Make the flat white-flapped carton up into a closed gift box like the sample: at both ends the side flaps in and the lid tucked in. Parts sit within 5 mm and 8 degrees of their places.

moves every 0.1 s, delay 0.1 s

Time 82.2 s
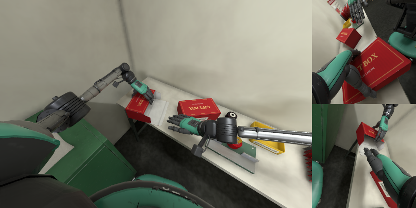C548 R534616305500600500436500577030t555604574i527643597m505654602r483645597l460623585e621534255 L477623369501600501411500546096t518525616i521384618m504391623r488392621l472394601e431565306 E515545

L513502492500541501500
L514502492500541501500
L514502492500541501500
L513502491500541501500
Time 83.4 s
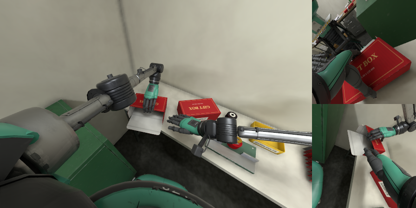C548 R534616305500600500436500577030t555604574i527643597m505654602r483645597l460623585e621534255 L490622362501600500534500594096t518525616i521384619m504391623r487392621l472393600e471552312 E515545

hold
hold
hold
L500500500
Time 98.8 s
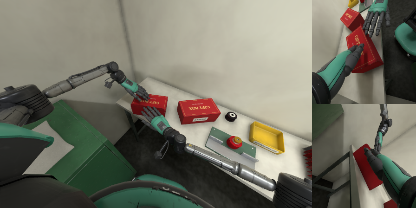C548 R498632333479579557437444554029t555604574i527643597m504653602r482643598l461621588e593586250 L461618369484599503401484506029t556396574i526357597m505347602r482355597l460377585e407553299 E515545

R503503513r499500501l498502496
R503506511r498500501l498502496 L498509497m507513512
R502507508r499500501l498502496
R502507507498501500500r499501499l498502496
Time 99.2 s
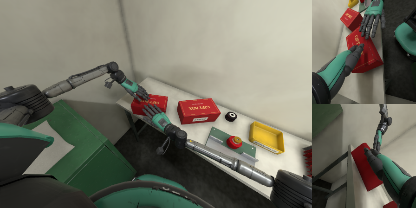C548 R499632338478578558437444553030t555604574i527643597m505654601r482646597l461622586e592585252 L461618369484599503401484506030t556396574i526357597m505347602r482355597l460377585e407553300 E515545

R501505505r499499501l498501496
Rm498499502r500499501l498502495 Lm507512511
hold
Rm497497504r500499500l501500501
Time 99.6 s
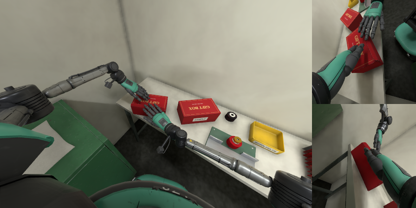C548 R499633339478578558437443553031t555604574i527643597m506655600r482647595l459623583e591586251 L461618369484599503401484506029t556396574i526357597m504347602r482355597l460377585e407553300 E515545

R500504503m497497503r500499501l501500501 Lm507513511
R500507503m496496504r500497503l501499502
R500511502l500499502
R500513500l500499502 Lm507513512
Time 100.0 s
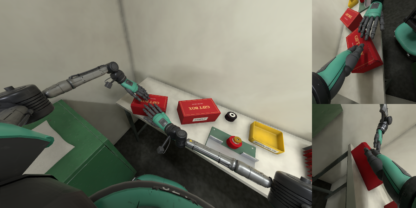C548 R499634339478578558437443552031t555604574i527643597m506656599r482647595l460624583e591587251 L461618369484599503401484506029t556396574i526357597m504347602r482355597l460377585e407553300 E515545

R500514499
Rm497495506r502496504
Rr503496504
Rm498492510l501499501 Lm507514513
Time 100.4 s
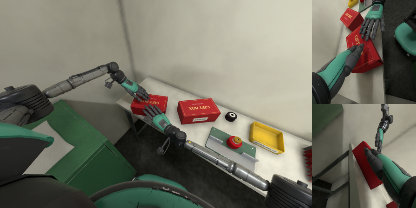C548 R499636339478578559437443553032t555604574i527643597m504657597r480647594l459624584e589588249 L461618369484599503401484506029t556396574i526357597m504347602r482355597l460377585e407553300 E515545

Rr504495506
Rr505495507l502498502 Lm507515514
R502505499496499498500m498491510
R504501497493495495500m498491510r505496505
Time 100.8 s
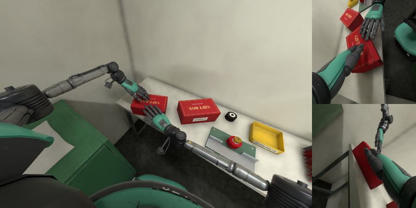C548 R499636339478578559437442553031t555604574i527643597m504657598r481646595l460623585e589588249 L461618369484599503401484506029t556396574i526357597m504347602r482355597l460377585e407553300 E515545

R507499496492492493500m499491511r505495506l501499502 Lm507514513
R508498497492491491500m499490511r505495505l500501500
R509498498494492490500m499491510r505497504l499501499
R509498501498492487500 Lm507513513
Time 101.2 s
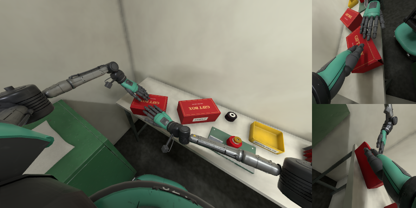C548 R501634337478583551428451549030t555604574i527643597m503654601r483643600l461623586e596578258 L461618369484599503401484506029t556396574i526357597m505347602r482355597l460377585e407553299 E515545

R510499503501491486500m500493508l499501498
R510499505502490485500r502498502l499502498
R510500506503490485500m501492508r501501499 Lm507513512
R510500506505490484500m501491509r501501498 Lm507514513
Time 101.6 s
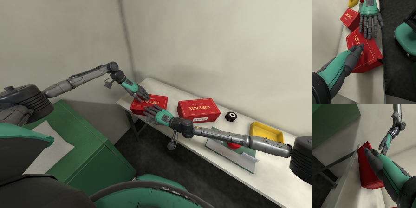C548 R505631339486584552415463537030t555604574i527643597m502654602r484641602l460622586e599566267 L461618369484599503401484506030t556396574i526357597m505346602r482355597l460377585e407553300 E515545

R509500506505491485500m502491509l500501498
R507499507504492487500m503492508r500501498 Lm507513512
R506499508503494488500m503491509r498502498l500499500
R506499507502494489500m504490509r497502498l500499501
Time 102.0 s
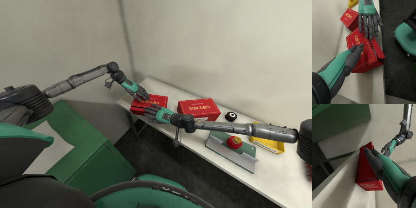C548 R507630341493581558406476523030t555604574i527643597m502654601r485643599l460624584e598555273 L461618369484599503401484506030t556396574i526357597m505347602r482355597l460377585e407553300 E515545

R505498507502494489500
R506498507502494489500m504490509
R506498507503495489500m504489510
R506498507503495490500m504489510
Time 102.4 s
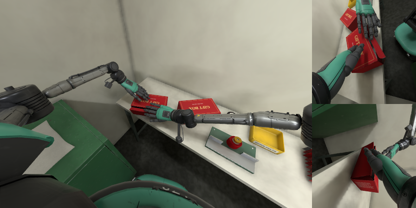C548 R509627344498579561402487514029t555604574i527643597m503653602r482644598l460623585e596546278 L461618369484599503401484506030t556396574i526357597m505346602r482355597l460377585e407553299 E515545

R504500506502496491500 Lm506513512
R503501504m504491509
Ri500499502
R502503500499500498500i500499502
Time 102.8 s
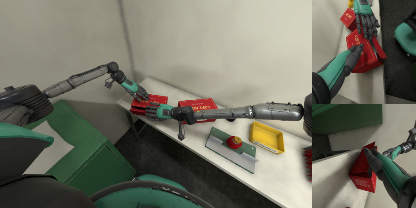C548 R510626346501577564401494509027t555604574i527644596m504648607r482644598l460623585e593540281 L461618368484599503401484506030t556396574i526357597m505347602r482355597l460377585e407553299 E515545

Ri499499502m504496504
R501503501i499500501m504497503
R501503501500500498500m504498502
R501501504504498497500m503498502
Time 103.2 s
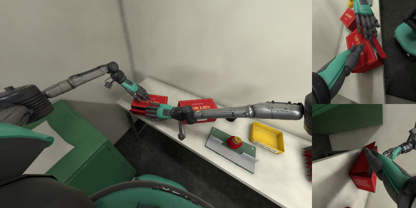C548 R510626346501577563401495508027t555604574i528644596m505647608r482644598l460623585e593539281 L461618368484599503401484506030t556396574i526357597m505347602r482355597l460377585e407553299 E515545

R500499507509495495500i498498502m503499501
R501498509511494494500i498497503m503500500
R501497510511494494500m503501499
R501497510511495494500i498499500m503502498e499503500
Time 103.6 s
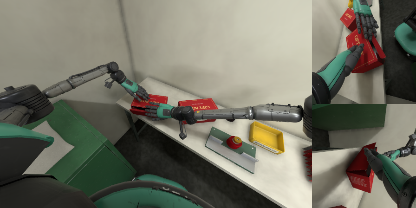C548 R510624348500569572400499501027t555604574i527644596m505647608r482644598l460623585e594541281 L461618368484599503401484506030t556396574i526357597m505347602r482355597l460377585e407553299 E515545

R502497510511495494500i498499501m503503498e499503500
R501497509511495494500i498498502m503504497
R501495508511494494500i498498502m502504496
R500493506509496495500i498497503m502506493
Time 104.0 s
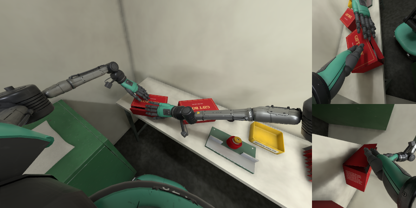C548 R511622352499558582400506494029t555604574i527646594m505649607r482644598l460623585e594543280 L461618368484599503401484506030t556396574i526357597m505347602r482355597l460377585e407553299 E515545

R501491505505498497500m502506493
R501491505i498497504m501506492
R501492507
R501496509i496498503m500502496
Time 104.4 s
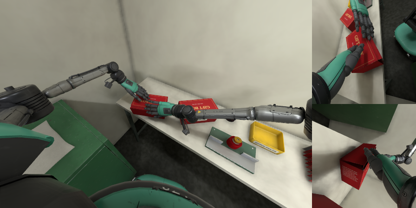C548 R511618354498552585401510492031t555604574i528645595m506654601r482644598l460623585e595542280 L461618368484599503401484506030t556396574i526357597m505347602r482355597l460377585e407553299 E515545

R502498510i496496505m500498501
R503500512i495496505m499502497
R503500512i494495506m498498501
R502501509i494495507m499503495
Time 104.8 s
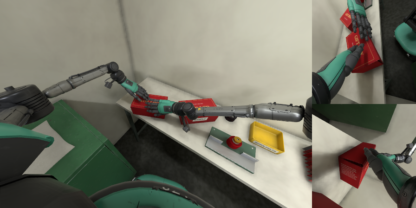C548 R511618357497552585401510490031t555604574i529645595m505653603r482644598l460623585e594542280 L461618369484599503401484506030t556396574i526357597m504347602r482355597l460377585e407553300 E515545

Ri494494507m499503494
Ri493494506m500504493
Ri493494507m500502496
Ri494495505m500500499
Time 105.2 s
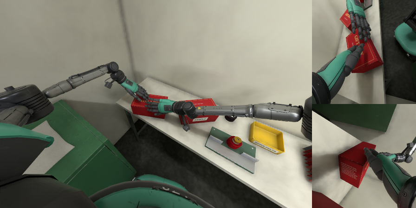C548 R511618358497552585401510490030t555604574i528644596m504654602r482644598l460623585e594542280 L461618369484599503401484506030t556396574i526357597m504347602r482355597l460377585e407553300 E515545

R501499501i494494506 L499505499
R499497495i494493506 L502500501
R502495486497504501500i494495505 L504494503m506513512
R508493477491508503500m500501499 L504488503
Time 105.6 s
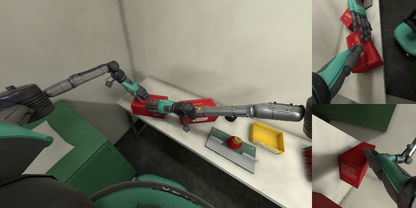C548 R511617356497553585401510491027t555604574i525641599m504651605r482644598l460623585e594541280 L462617369483599503402483507028t556396574i526357597m506349605r482355597l460377585e408552300 E515545

R515491469484512506500i498499501 L501483501m503509508
R521489463478515508500i503503497 L497479499500500503500m502506506
R525484467476516508500i505504496m500501498 L489475496500497502500m496494495
R525479475478515507500i505504496m500501498 L480472492500494501500m494491492
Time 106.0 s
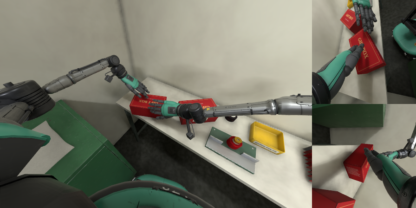C548 R518614342505571570400502506027t555604574i523640600m504652604r482644598l460623585e599530278 L461610369480598502402480507023t556396574i526357597m511359614r482355597l460377585e409550301 E515545

R523476483481513506500 L474470490500492500500m494491491
R522475486482512505500m500501499 L471471489500491500500m497493492
R522474487482512505500 L471471489500491500500
R522474487483512505500 L471471489499491500500m500497497
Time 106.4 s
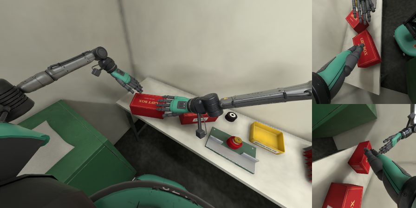C548 R528605335509587548403498523028t555604574i527643597m504650606r482644598l460623585e602512273 L451599365479598500402479496029t556396574i526357597m504349604r482355597l460377585e400545295 E515545

R518479490486510504500m500503496 L478477491499492500500
R510489495m500501498 L488487495
hold
Rm500501499
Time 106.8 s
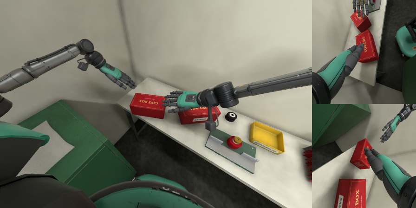C548 R534599331510594534406498534028t555604574i527643597m504650606r482644598l460623585e597495269 L444591362480598498403480488030t556396574i526357597m504347602r482355597l460377585e393541289 E515545

Rm500501499
hold
Rm500502497
Rm500501498
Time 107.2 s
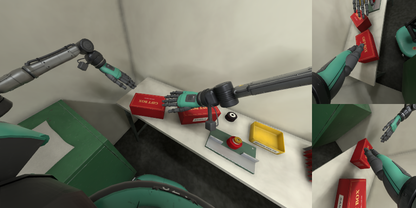C548 R534599331510594533406498534028t555604574i527643597m504651606r482644598l460623585e597495269 L444591362480598498403479488030t556396574i526357597m504347602r482355597l460377585e393541289 E515545

Rm500502497
Rm500502498
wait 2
L500500500
Rm500500499
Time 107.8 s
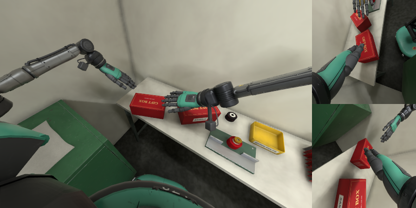C548 R534599331510594533406498534030t555604574i527643597m504654602r482644598l460623585e597495269 L444591362480598498403479488030t556396574i526357597m504347602r482355597l460377585e393541289 E515545

hold
Rm500500499
hold
hold
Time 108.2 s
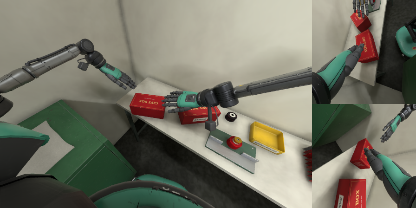C548 R534599331510594533406498534030t555604574i527643597m504653602r482644598l460623585e597495269 L444591362480598498403479488030t556396574i526357597m504347602r482355597l460377585e393541289 E515545

done
